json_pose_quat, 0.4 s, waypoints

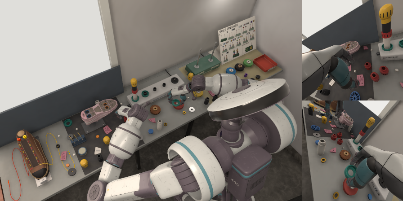R 580 -149 118, 0 0 -100, 75 66 0, 49, tips 21 23 153, 34 92 155, 9 91 154. L 601 225 162, 5 -4 -100, -88 -48 -2, 65, tips 21 -15 153, 33 -101 155, 9 -101 155. Base. Camera -110 476 1403, 50 -30 -81, -51 -86 1
{"right": {"position": [0.580, -0.149, 0.118], "rotation": [0.002, -0.414, -0.910, -0.001], "gripper": 0.049, "thumb": [0.021, 0.023, 0.153], "index": [0.034, 0.092, 0.155], "middle": [0.009, 0.091, 0.154]}, "left": {"position": [0.601, 0.225, 0.162], "rotation": [0.004, 0.859, -0.511, 0.031], "gripper": 0.065, "thumb": [0.021, -0.015, 0.153], "index": [0.033, -0.101, 0.155], "middle": [0.009, -0.101, 0.155]}, "base": [0.000, 0.000, 0.000]}

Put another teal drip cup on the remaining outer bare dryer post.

{"right": {"position": [0.691, -0.171, 0.126], "rotation": [-0.004, -0.599, -0.800, -0.001], "gripper": 0.034, "thumb": [0.023, 0.047, 0.148], "index": [0.033, 0.080, 0.152], "middle": [0.009, 0.080, 0.151]}, "left": {"position": [0.633, 0.374, 0.162], "rotation": [0.006, 0.906, -0.421, 0.040], "thumb": [0.021, -0.016, 0.153], "index": [0.034, -0.102, 0.155]}}
